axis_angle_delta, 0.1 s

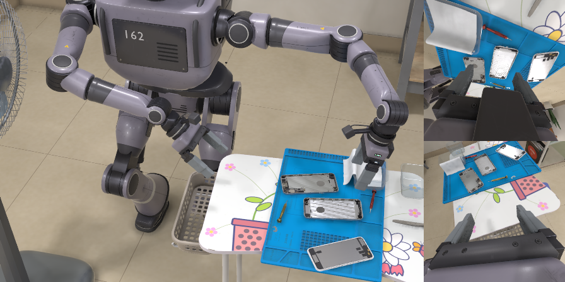R 367 256 105, 7 77 -63, 100 -10 -1, 94. L 326 643 118, 6 -25 -97, 98 19 1, 90. Camera 1627 639 1293, -73 -23 -65, -28 96 -2

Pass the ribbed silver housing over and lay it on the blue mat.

right position: 0.0 0.0 0.0; rotation: 0.36 0.15 0.92 0.1
left position: -1.1 -0.1 1.2; rotation: -0.98 0.22 -0.04 0.4
